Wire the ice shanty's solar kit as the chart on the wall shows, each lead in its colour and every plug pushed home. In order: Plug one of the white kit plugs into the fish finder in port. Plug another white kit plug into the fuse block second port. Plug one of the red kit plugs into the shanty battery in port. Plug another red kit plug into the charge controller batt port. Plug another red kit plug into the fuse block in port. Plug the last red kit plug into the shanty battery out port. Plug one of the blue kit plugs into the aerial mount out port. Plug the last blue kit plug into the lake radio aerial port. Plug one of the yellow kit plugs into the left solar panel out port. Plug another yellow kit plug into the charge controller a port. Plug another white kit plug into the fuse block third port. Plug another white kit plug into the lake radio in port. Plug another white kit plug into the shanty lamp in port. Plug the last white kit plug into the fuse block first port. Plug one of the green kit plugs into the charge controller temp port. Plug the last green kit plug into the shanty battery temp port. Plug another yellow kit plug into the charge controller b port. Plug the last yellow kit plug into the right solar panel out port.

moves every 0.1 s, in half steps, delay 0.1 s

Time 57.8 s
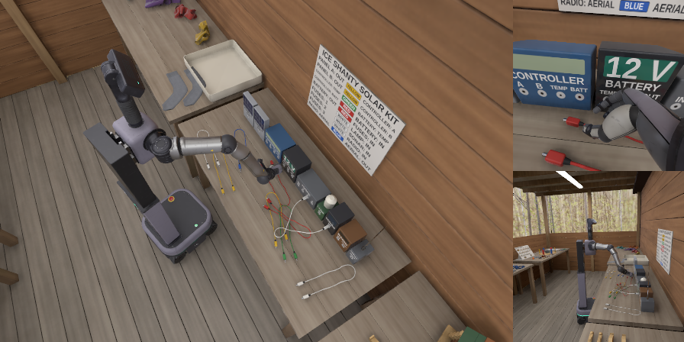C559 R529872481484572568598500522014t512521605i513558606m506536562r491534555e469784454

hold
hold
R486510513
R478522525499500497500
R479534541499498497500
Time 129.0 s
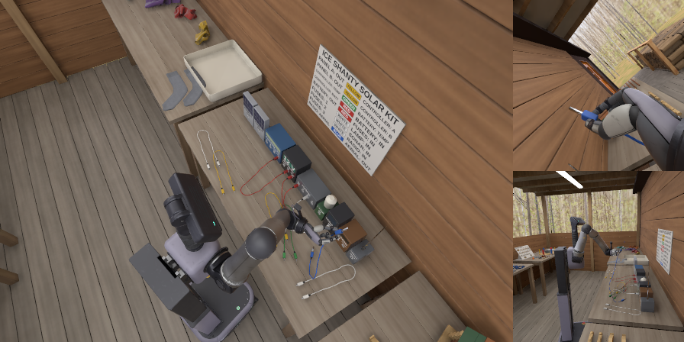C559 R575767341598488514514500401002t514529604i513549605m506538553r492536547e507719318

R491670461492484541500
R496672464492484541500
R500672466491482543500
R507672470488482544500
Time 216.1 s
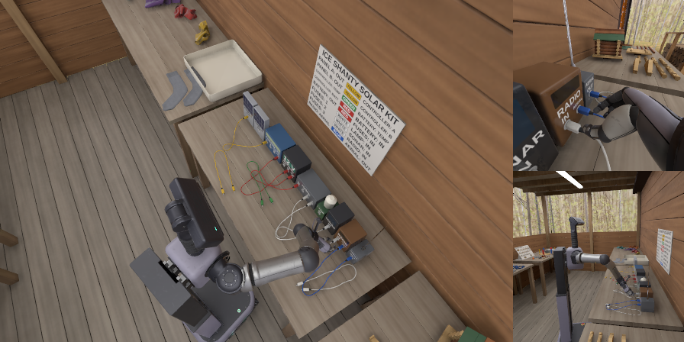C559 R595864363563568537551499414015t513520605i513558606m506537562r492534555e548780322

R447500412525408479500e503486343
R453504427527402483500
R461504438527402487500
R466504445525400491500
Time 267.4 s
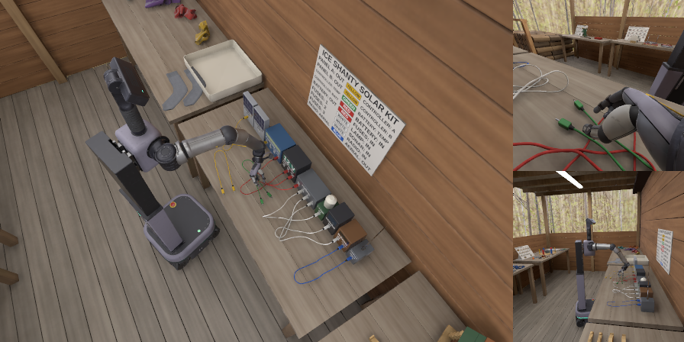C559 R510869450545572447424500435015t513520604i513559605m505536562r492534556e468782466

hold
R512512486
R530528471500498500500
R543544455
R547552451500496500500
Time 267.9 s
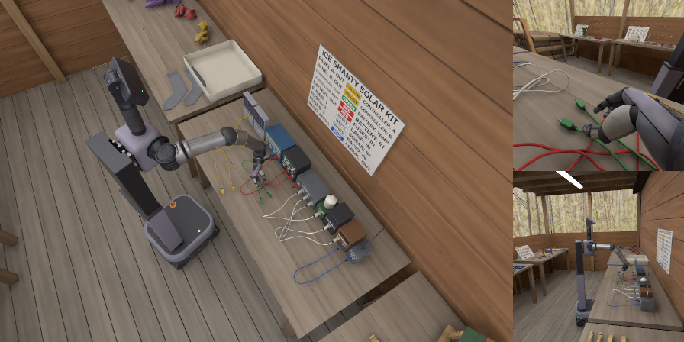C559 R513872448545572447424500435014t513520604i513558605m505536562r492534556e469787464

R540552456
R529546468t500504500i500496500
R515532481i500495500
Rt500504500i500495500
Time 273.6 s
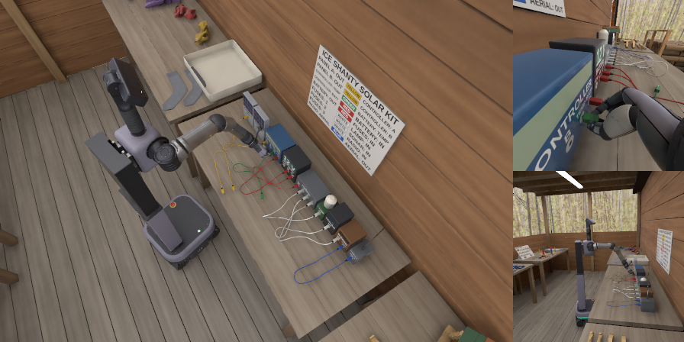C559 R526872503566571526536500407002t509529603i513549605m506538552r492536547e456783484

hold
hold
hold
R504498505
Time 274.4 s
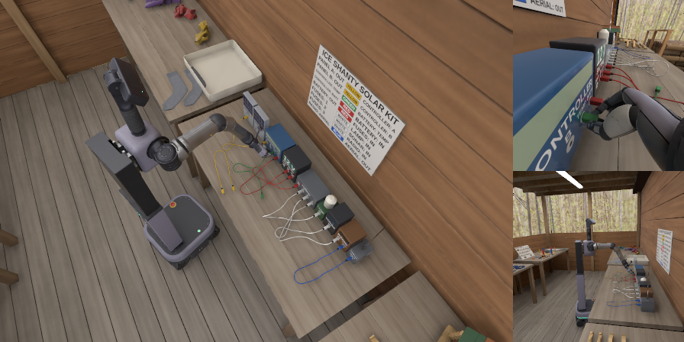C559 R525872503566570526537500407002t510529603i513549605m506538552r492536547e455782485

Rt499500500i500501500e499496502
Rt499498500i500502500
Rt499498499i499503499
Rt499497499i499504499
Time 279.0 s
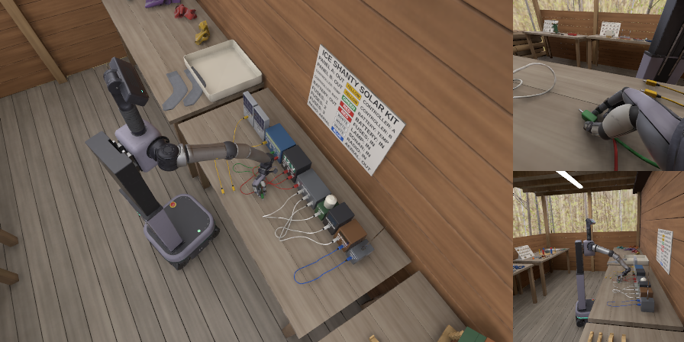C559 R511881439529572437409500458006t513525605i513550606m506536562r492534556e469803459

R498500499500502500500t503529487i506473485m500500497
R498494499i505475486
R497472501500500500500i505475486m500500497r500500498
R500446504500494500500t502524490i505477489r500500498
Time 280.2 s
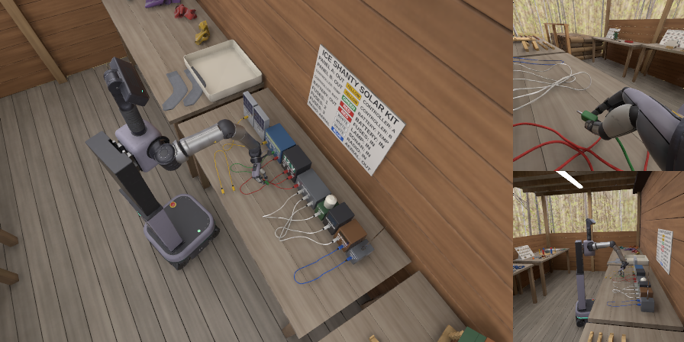C559 R517865453564571472460500408003t513527604i513549605m506536554r492535548e465771471

R524508565500400500500t502513496i502487495
R525516566500400500500t503515495i503484494r500501499
R533528568499402502500t503518494i504481492
R543534567499408502500t503521492i504479490
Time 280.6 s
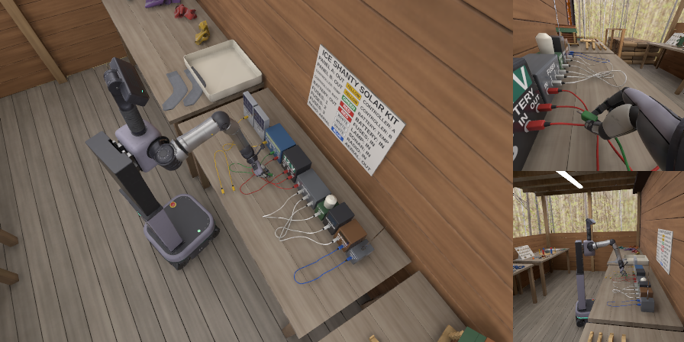C559 R522866465570571510514500401003t513527604i513549606m506537553r492536547e459769478

R553532561499432502500t503523491i505477489
R558526552499458502500t503526489i505475487
R544514536500480500500t503527488i505474486
R526506519
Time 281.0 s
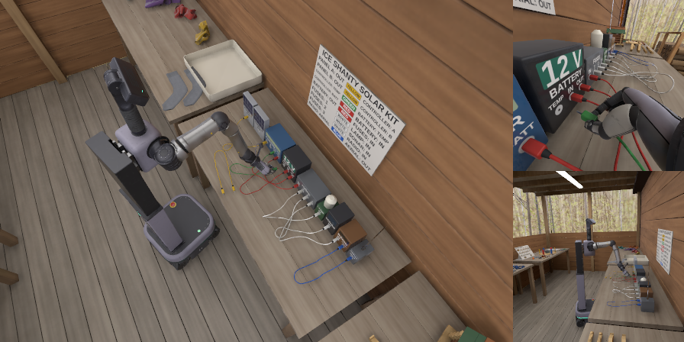C559 R530872475561572533548500412003t513528604i513548605m506537553r492536547e460776479

Ri505474486
Rt503519493i503480491
Rt503512496i502487495m500501499
hold
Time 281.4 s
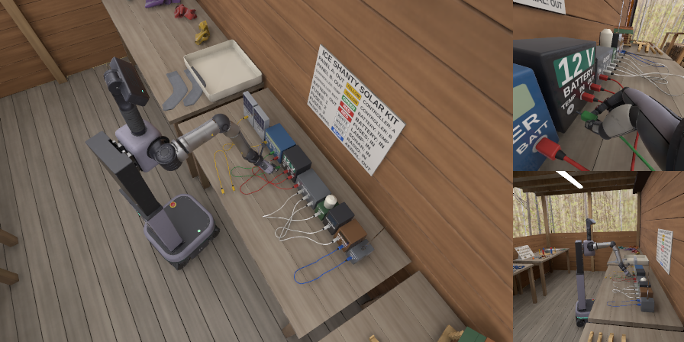C559 R533872477560572535550500413003t513528604i514548605m506537553r492536547e460776479

hold
hold
hold
R505496503499492502500
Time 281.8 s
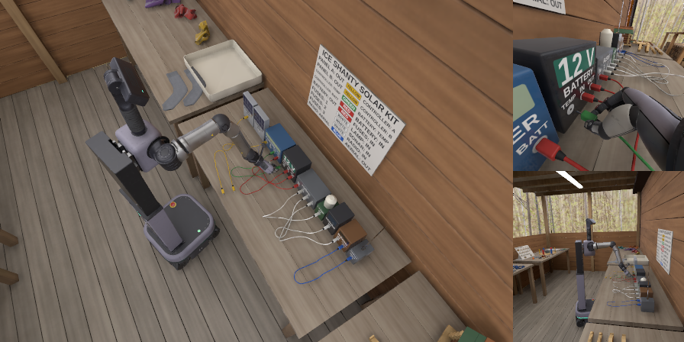C559 R533872477560572535550500413004t514527604i514549606m506538552r492536547e460777479

R512496502498488504500e502498496
R516496504498488504500
R513496505
R511498506
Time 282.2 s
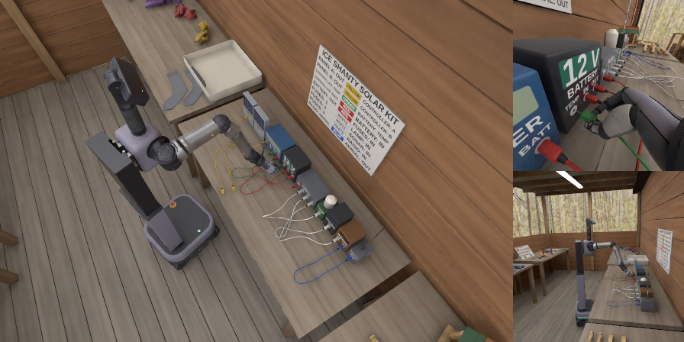C559 R535872477557573537555500416004t514527604i514549606m506538552r492536547e461777478

R510496508
R510498508
R509498509
R510496510
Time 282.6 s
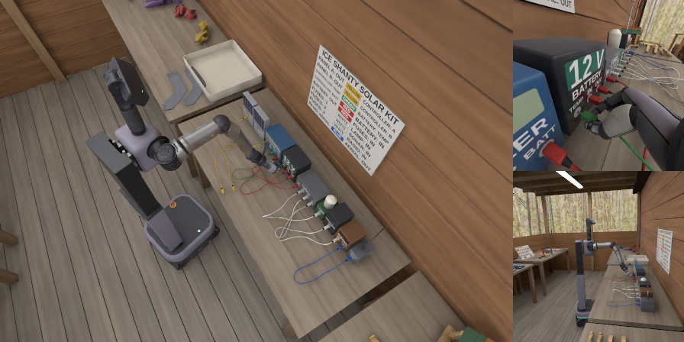C559 R536872478557573538555500417004t513527604i514549606m506538552r492536547e461777478

R511496513t504515495i502484494
R515496515t504518494i502482492
R514496517t504521492i503479490
R515496518t505523491i502476488
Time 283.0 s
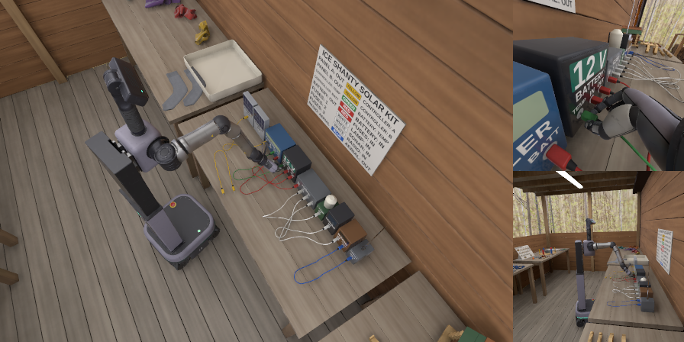C559 R538872479557574537555500416003t513528604i519548606m506538552r492536547e461778478

R515496522t507526489i500474486
R515498519t509527488
R515498515i505475487
hold
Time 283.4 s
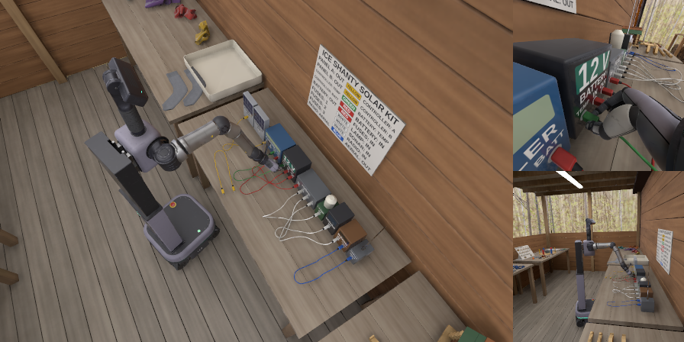C559 R539872480557574537555500416003t511528604i513548605m506538552r492536547e461779478

hold
hold
R510498510
hold
hold
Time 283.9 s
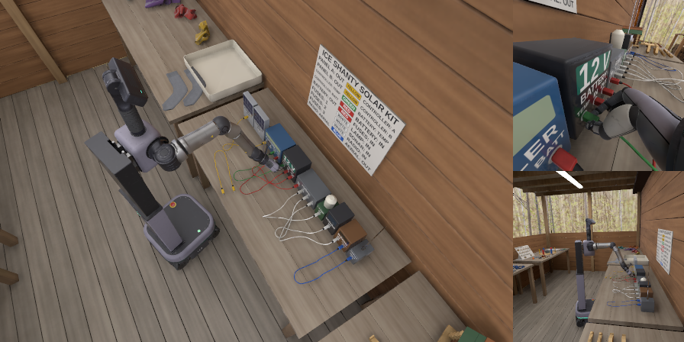C559 R539872480556574537555500416003t511528604i513548605m506538552r492536547e461779478

hold
R512498511
R514498512t510527488
hold
hold
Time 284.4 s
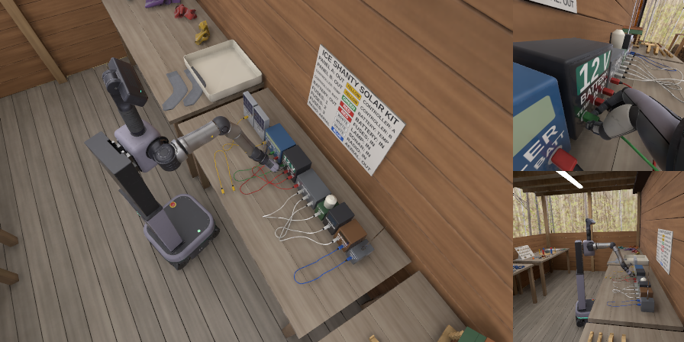C559 R539872480556574537555500417003t511528604i513548605m506538552r492536547e461780478

hold
R505498507
R498498504t511527487
R495498502
R492498498t508521491i504481491
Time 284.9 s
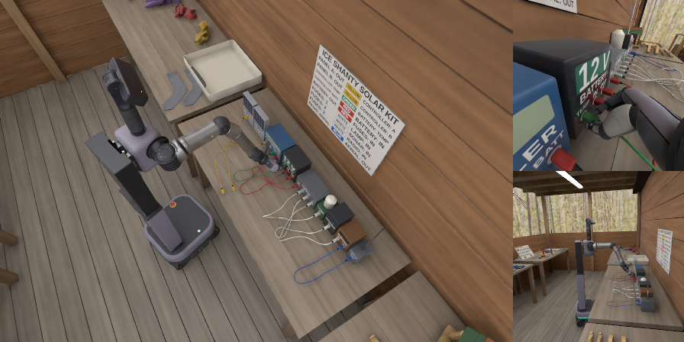C559 R539872480556574537555500417003t512528604i514548605m506538552r492536547e461779478

Rt502507498i501493498
R494496499t498499500i500501500
Rt498498500i500502500
Rt499497500i500502500
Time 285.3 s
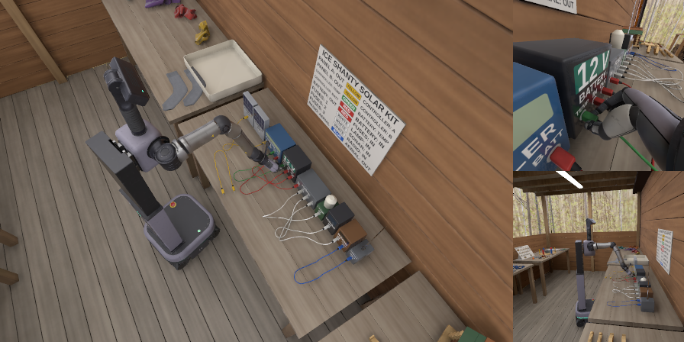C559 R539872480557573538555500417006t512526604i513550606m506538552r492536547e461778478

Rt500496500i500503500
Rt500495500i500506499m500501503r500499504
Rt500497500m500499504r500498505
Rt500499500i499503500m499498507r500498506
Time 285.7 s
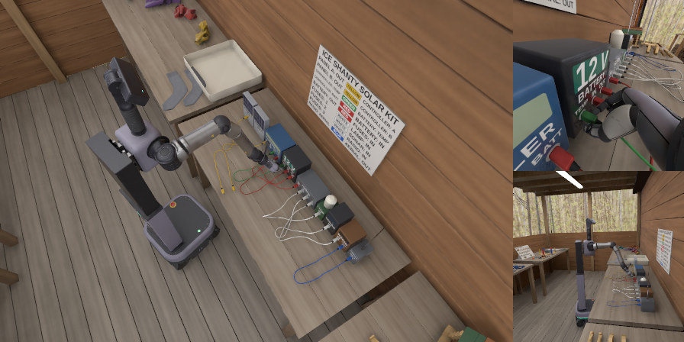C559 R538872479557573538555500417013t512521604i513556605m506539554r492535550e461778478

Rm499500505r500499504
Rt501501500m500500503r500500503
Rm500500502r500500502
Rm500500502
Rr500500501
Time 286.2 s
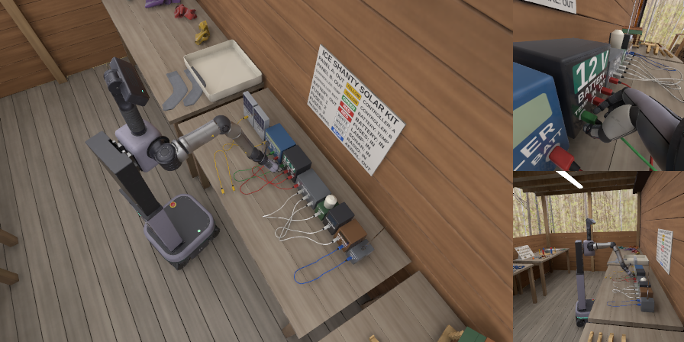C559 R538872479557573538555500417012t513522604i512557606m505537560r492534555e461778478

R496494500t500498500i500501500m500500502
R483474493
R467452486500504500500i500501500
R433442477501522498500e467430523
R399446472501544498500
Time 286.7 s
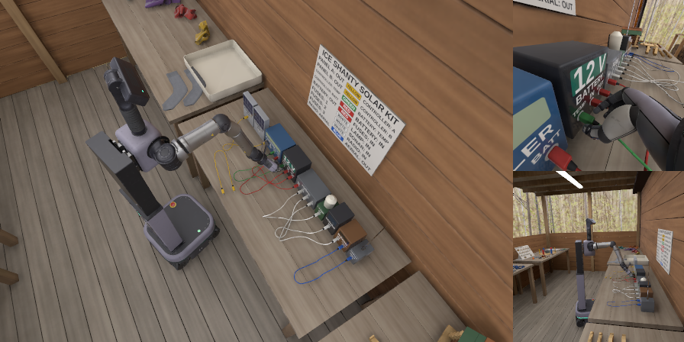C559 R535868478557573537554500416015t512520604i512558606m505537562r492534555e459771479

R368466471501568498500
R349482472500586500500
R342496473499598502500
R341502474499604502500
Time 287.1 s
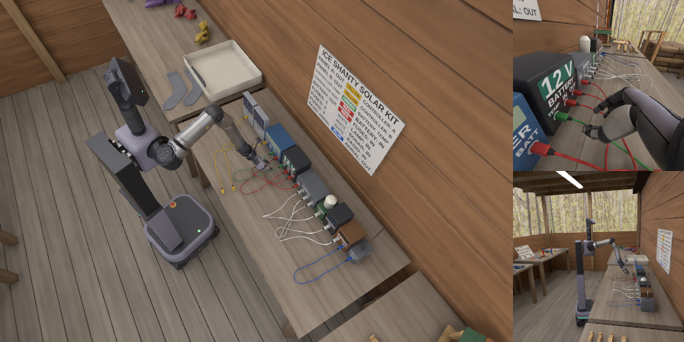C559 R519862474567572520528501404015t512520604i512558606m505537562r492534555e453765484

R344504476499606502500
R348502478498606504500
R351502480498606504500
R352504478499606502500
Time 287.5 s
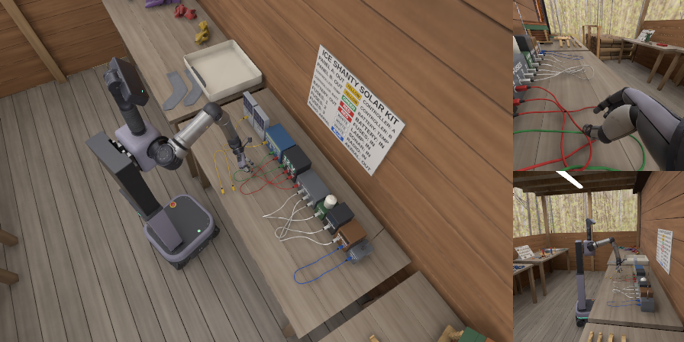C559 R492863468565572477465501406015t512520604i512558606m505537562r492534555e453764483

R350506477499606502500
R347508475499604502500e544518458
R352516474497596501500e555524441
R366526470497582501500e561534431
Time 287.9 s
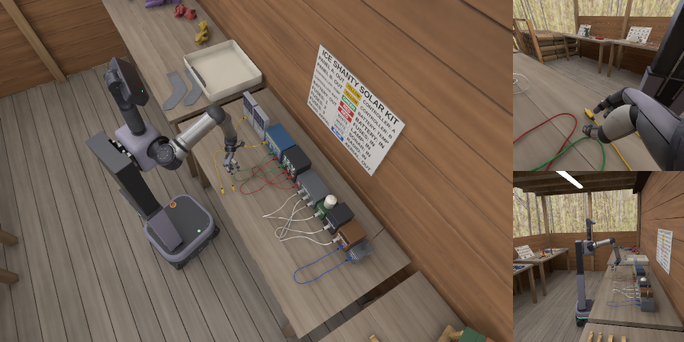C559 R471864464546572449425501434015t512520604i512558606m505537562r492534555e456765480

R405540462499560502500e556546435
R444548456499540502500e542544448
R474538465e527538467
Re514522483
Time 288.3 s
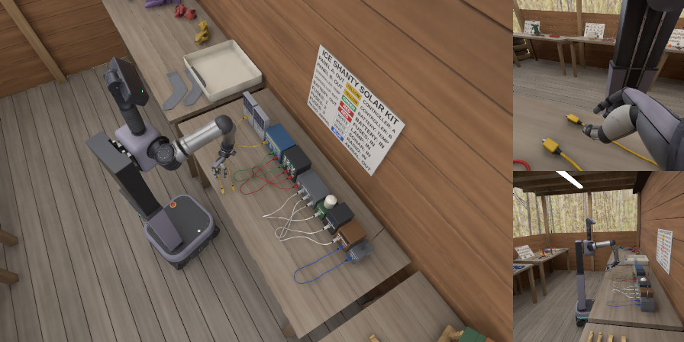C559 R454869458524572435406500466015t512520604i512558606m505537562r492534555e465771470

hold
R496502498
hold
hold
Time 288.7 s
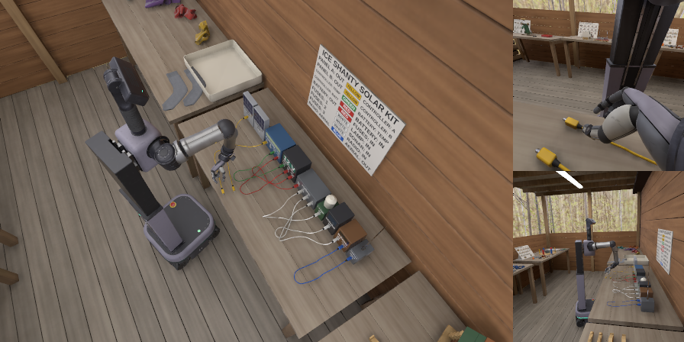C559 R453872455521572434405500470015t512520604i512558606m505537562r492534555e467774468

hold
R503510486501502498500
R509522471
R514534458
R515540456500502500500
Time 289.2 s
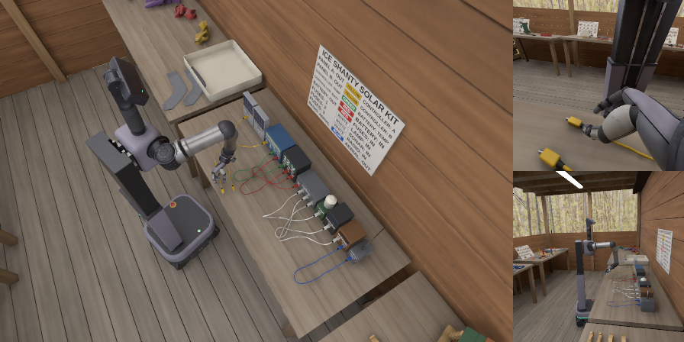C559 R454875452521572434404501471015t512520604i512558606m505537562r492534555e468776467

R512542461
R506538472t500504500i500495500
R502526483t500505500i500494500
Ri500494500
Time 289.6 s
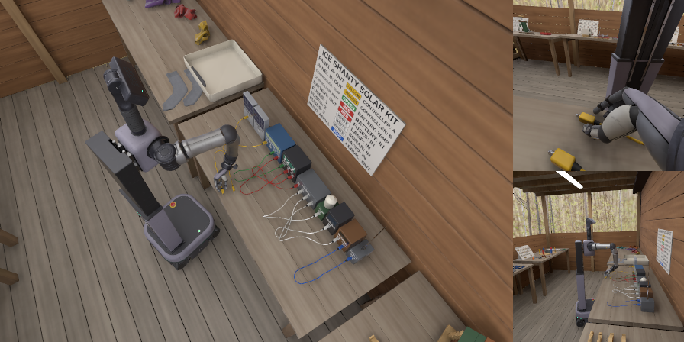C559 R456881447520572433404500472012t513522604i512556606m505537562r492534555e469780465

Rt500504500i501493500
Rt500503500i501493500
Rt500504500i501493499
Rt500504499i501493498
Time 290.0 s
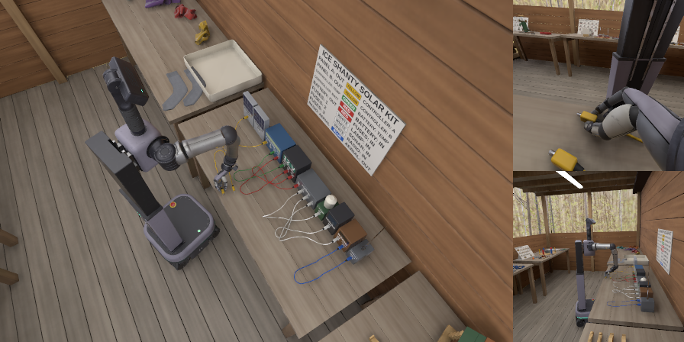C559 R456882446520572433404500471005t513526605i513549606m505537562r492534555e469781465

Rt501514495i503484493m500500498r500500498
Rt502524490i505476488m500500497
Rt503527488i505474486r500500497
R497494501t502524490i504477488m500500497
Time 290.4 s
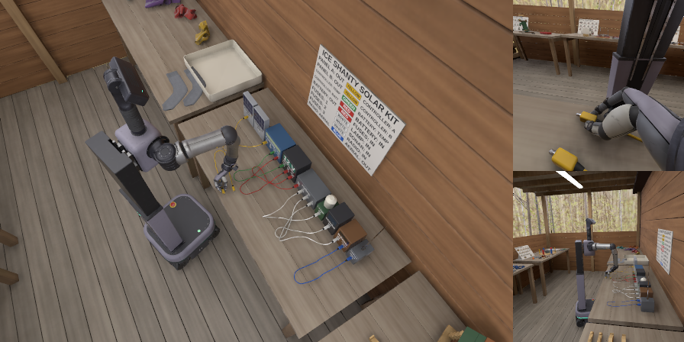C559 R456882446520572433404500471003t513527604i513547605m505537559r492534553e469781465

R497470501t502522491i504479490r500500498
R502442505500496500500t501514495i502486494m500500497r500500498
R518420526500478500500t501512496i502488495r500500498
R537412550500456500500t501513496i502487495m500500498r500500498
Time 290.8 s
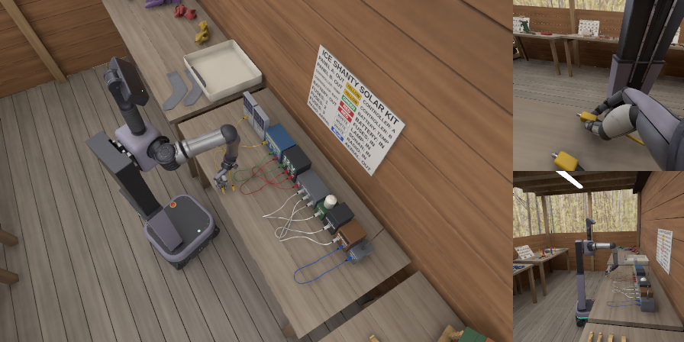C559 R457875447522572434405500468004t513527604i513548605m505537556r492534551e469775464

R561428579500432500500t502516494i503484493m500500498r500500498
R580448599498416499500t502519493i504481491m500500498r500501498
R589470608498406499500t502521492i504479490m500500498r500501498e441484582
R591484609498400499500t503524490i505476488m500500498
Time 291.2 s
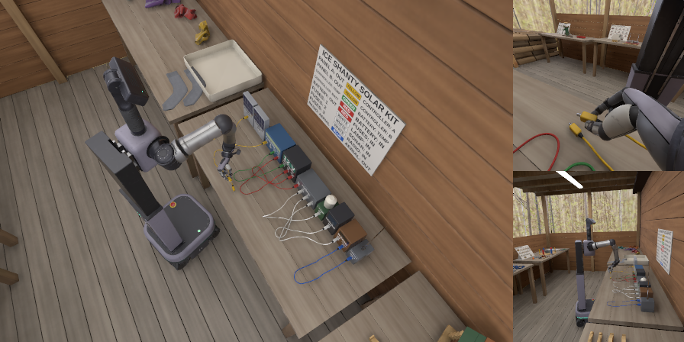C559 R467866459543572446422500438003t513527604i513548605m505537554r492535549e464768471

R587492607499398497500t503526488i505474486r500501499
R587494604499396497500
R589498604501396498500
R591502605500396500500
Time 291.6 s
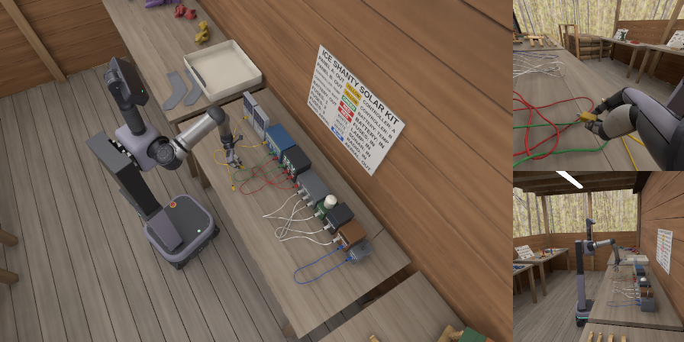C559 R483865476566572477466500406003t513527604i514548605m506537553r492536547e456767482

R596508607500396500500
R599514611500398500500
R600526605500408500500
R597534594500424500500
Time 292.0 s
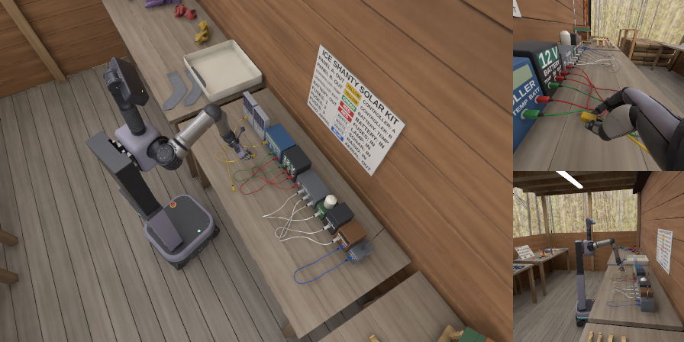C559 R501867497567572519528500404002t512528604i514548605m506537553r492536547e451769487

R590534577500448500500
R578526557500468500500
R554516534
Rt505525489
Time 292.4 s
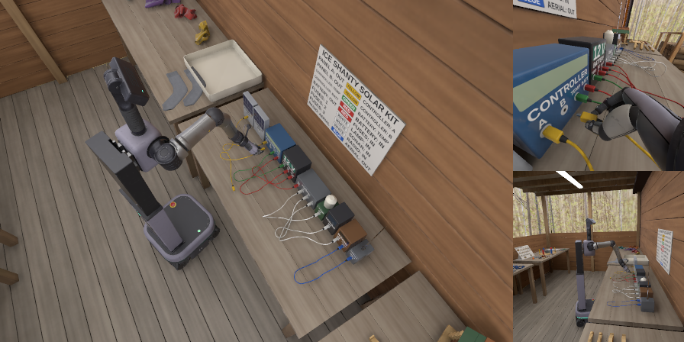C559 R513871508561572533548500412002t512528604i514548605m506537553r492536547e453775487

R511502506501498498500
Rt504519493i503481491r500501499
R500498500t502511497i501488496m500501499
hold
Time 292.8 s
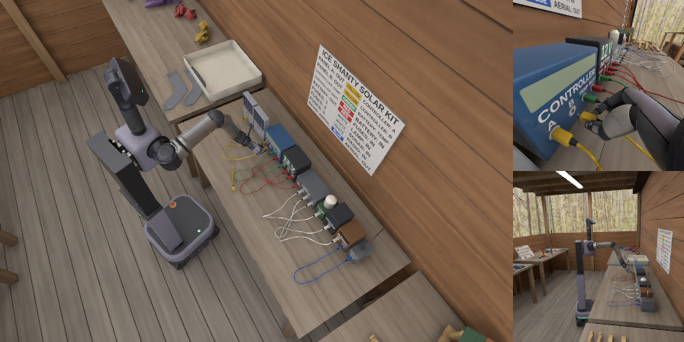C559 R515872509560572535550500413003t513527604i514548605m506537553r492536547e453778486

hold
hold
hold
R501498503499512502500
R502498505498524504500
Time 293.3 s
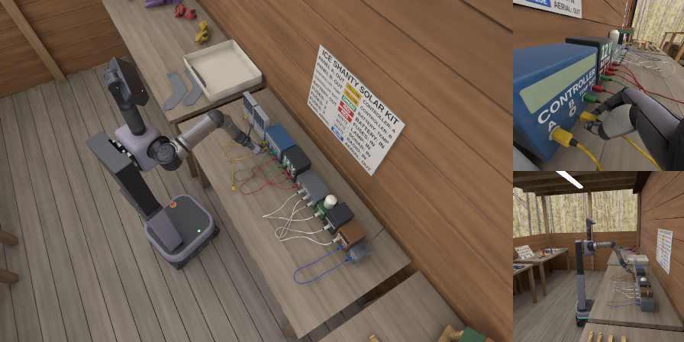C559 R515872509561572535550500413004t513526604i513548606m506538552r492537546e453778486

R503498506497524505500
R504500505
R507498504
R509498505
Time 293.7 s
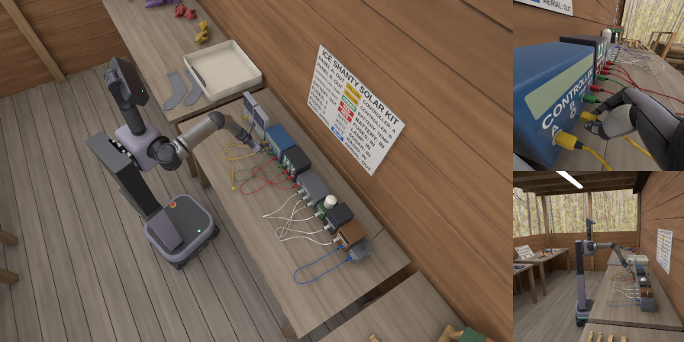C559 R516872510562573527540500408004t514526604i513548606m506538552r492537546e454780486

R510498508
R509498509
R509498509
R510496510
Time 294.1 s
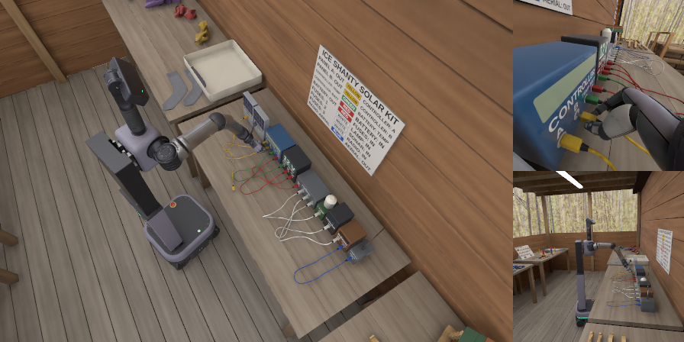C559 R518872511562574526539500408004t513526604i513548606m506538552r492537546e455782485

R512496511t503515495i503485494m500500501
R516498513t503518493i503483492
R516498513t504520492i504480490
R517498514t505522491i503477488
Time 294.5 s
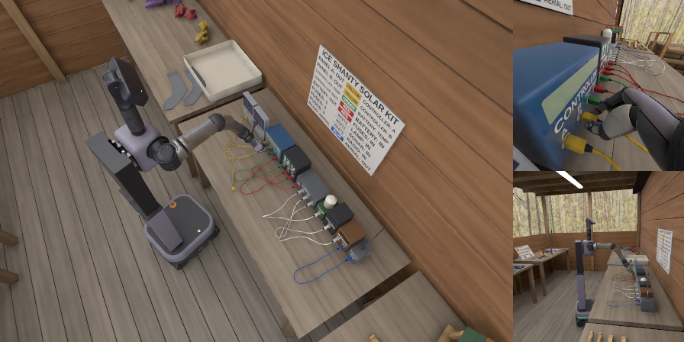C559 R519872512562574526539500408003t512528604i515548606m506538553r492537546e455783485

R515498515t506523491i502473486
R516498513t507524490i505472486
R513498509t508524489i506473486
hold
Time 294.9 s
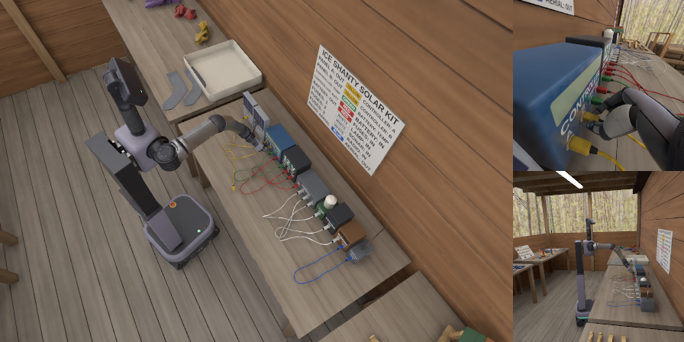C559 R520872512562574526539499408002t510529603i513549606m506538553r492537546e455785485

hold
R511500508
R512500507
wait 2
R514498508
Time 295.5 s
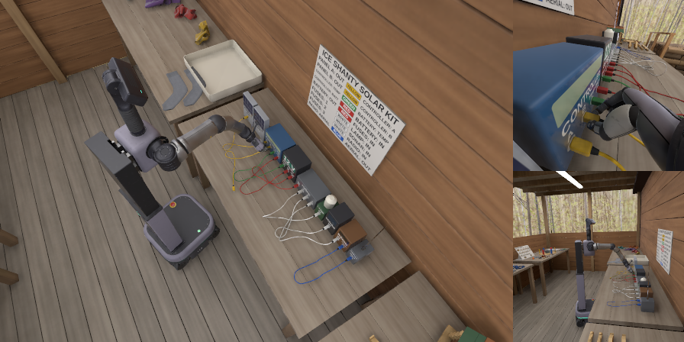C559 R521872512562574526539500408002t510530603i513549606m506538553r492537546e455785485

R515498510t510523490
hold
hold
Rt506523490i506472485
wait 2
R507500504
R500500500
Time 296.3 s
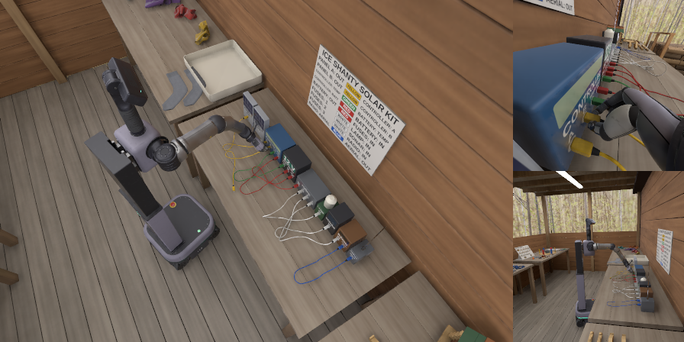C559 R521872513562574526539500408002t508530603i513549606m506538553r492537546e455785485

R496500495
R493500496t505518493i504478490
Rt501507498i501492498
R495498497t499500500i500501500
